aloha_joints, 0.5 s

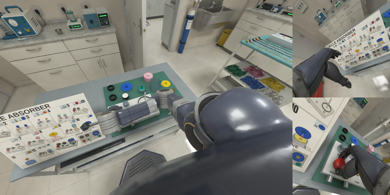R joints 12 51 -87 110 15 -111 95, 391 0 86, 0 0 -100, 97 -24 0, 35, tips 15 22 124, 24 72 125, 7 72 125, -10 42 56, -22 42 51. L joints -91 -67 146 124 83 -114 16, 320 371 309, 0 0 -100, -100 0 0, 96, tips 15 12 123, 21 -106 124, 4 -106 125, -13 -107 122, -28 -104 102. Torso joints 558. Base. Head -30 54. Camera 96 -35 629, 51 -30 -81, -50 -86 0
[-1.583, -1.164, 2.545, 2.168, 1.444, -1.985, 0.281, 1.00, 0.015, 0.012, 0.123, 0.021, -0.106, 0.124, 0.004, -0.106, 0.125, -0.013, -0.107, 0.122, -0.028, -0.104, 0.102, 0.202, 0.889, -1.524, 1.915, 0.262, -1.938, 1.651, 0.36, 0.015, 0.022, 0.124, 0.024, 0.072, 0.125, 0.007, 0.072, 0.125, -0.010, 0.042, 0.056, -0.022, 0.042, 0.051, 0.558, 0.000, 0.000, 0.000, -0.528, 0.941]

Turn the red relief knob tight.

[-1.583, -1.163, 2.545, 2.170, 1.444, -1.985, 0.281, 1.00, 0.015, 0.012, 0.123, 0.021, -0.106, 0.124, 0.004, -0.106, 0.125, -0.013, -0.107, 0.122, -0.028, -0.104, 0.102, 0.274, 0.917, -1.571, 1.957, 0.290, -1.838, 1.543, 0.39, 0.015, 0.020, 0.124, 0.024, 0.074, 0.125, 0.007, 0.073, 0.125, -0.010, 0.042, 0.056, -0.022, 0.042, 0.051, 0.558, 0.000, 0.000, 0.000, -0.528, 0.941]
